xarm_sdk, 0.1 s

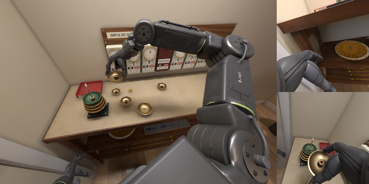R 459 -152 1079, -15 27 -95, 86 51 1, 73, tips 12 -3 104, 20 85 106, 5 81 106, -8 35 47, -18 35 43. L 336 139 705, 1 -43 -90, -100 -5 2, 81, tips 13 10 103, 18 -89 104, 3 -89 105, -11 -90 102, -24 -88 86. Base. Head -33 44. Camera 121 -46 1312, 60 -39 -70, -55 -83 0
right.set_servo_cartesian([458.6, -152.0, 1078.8, 179.6, -17.9, 120.9])
right.set_gripper_position(775)
right.move_thumb(12.4, -3.2, 104.2)
right.move_index(20.4, 85.1, 105.7)
right.move_middle(5.1, 80.6, 105.6)
right.move_ring(-8.3, 35.3, 47.3)
right.move_little(-18.2, 34.8, 42.9)
left.set_servo_cartesian([335.6, 139.1, 705.3, 179.0, -25.4, -86.5])
left.set_gripper_position(850)
left.move_thumb(12.6, 10.3, 103.3)
left.move_index(17.7, -89.0, 104.3)
left.move_middle(3.4, -89.5, 105.3)
left.move_ring(-10.6, -90.1, 102.1)
left.move_little(-23.7, -87.9, 85.7)
base.move(0.0, 0.0, 0.0)
head.move(-33.5, 44.3)

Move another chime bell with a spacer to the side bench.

right.set_servo_cartesian([433.6, -212.1, 1040.1, 180.0, -17.8, 116.8])
right.set_gripper_position(618)
right.move_thumb(12.8, 17.7, 105.0)
right.move_index(19.3, 76.4, 107.6)
right.move_middle(4.7, 70.9, 105.0)
right.move_ring(-8.4, 34.5, 47.9)
right.move_little(-17.9, 34.8, 42.9)
left.set_servo_cartesian([335.5, 139.3, 705.4, 179.1, -25.4, -86.5])
base.move(-0.1, 0.2, 0.0)
